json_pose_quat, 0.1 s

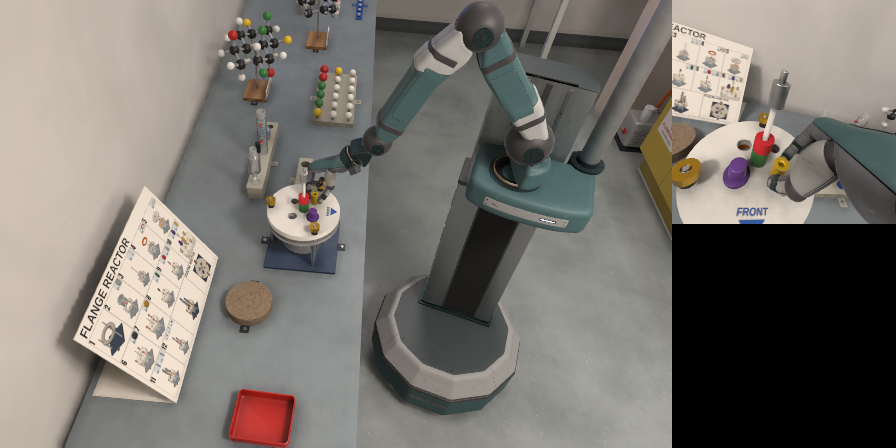R 251 -481 172, 38 -9 -92, -14 -99 4, 7, tips 15 31 124, 16 61 125, 7 44 67. Base. Camera 1177 -126 1173, -64 -20 -74, -35 93 5
{"arm": {"position": [0.251, -0.481, 0.172], "rotation": [0.032, 0.978, -0.065, 0.196], "gripper": 0.007, "thumb": [0.015, 0.031, 0.124], "index": [0.016, 0.061, 0.125], "middle": [0.007, 0.044, 0.067]}, "base": [0.000, 0.000, 0.000]}

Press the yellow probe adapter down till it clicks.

{"arm": {"rotation": [0.040, 0.970, -0.090, 0.222], "gripper": 0.000, "thumb": [0.016, 0.044, 0.120], "index": [0.017, 0.049, 0.121], "middle": [0.007, 0.044, 0.065]}}
